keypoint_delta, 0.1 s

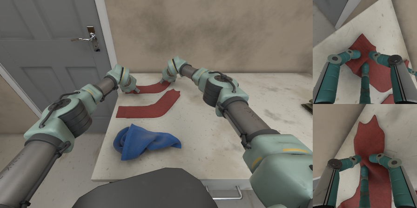R 62 471 765, -14 73 67, 15 68 -72, 21, tips 0 -18 147, 18 9 146, -16 8 147. L -146 471 662, 5 75 66, 6 -66 75, 23, tips 0 18 147, 18 -9 146, -18 -10 146. Base. Head -15 42. Camera 1271, 0 67 74, 100 0 0

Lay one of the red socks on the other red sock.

R501503498502506494499495506t500505500i496499501m505498500 L503502498499506494500496505t500495500i497500501m504501501
